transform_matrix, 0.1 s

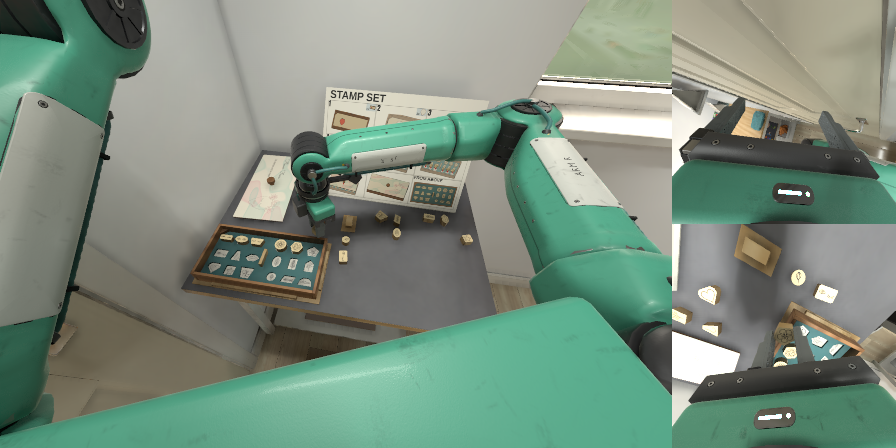R 491 -47 74, 0 1 -100, -96 -27 0, 28. L 238 295 767, -39 76 -52, 68 -15 -72, 110. Base. Head -12 52. Camera 128 -17 553, 60 -13 -79, -21 -98 0
right matrix: 0.273 -0.962 -0.002 0.491 -0.962 -0.273 0.008 -0.047 -0.009 0.000 -1.000 0.074; gripper: 0.028
left matrix: 0.626 0.677 -0.386 0.238 0.633 -0.152 0.759 0.295 0.455 -0.720 -0.524 0.767; gripper: 0.110
base: 0.000 0.000 0.000
head: -0.215 0.908

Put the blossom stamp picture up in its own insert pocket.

right matrix: 0.577 -0.817 -0.006 0.484 -0.816 -0.577 0.008 -0.043 -0.010 0.000 -1.000 0.074; gripper: 0.022
left matrix: 0.626 0.678 -0.385 0.238 0.633 -0.153 0.759 0.295 0.455 -0.719 -0.525 0.767
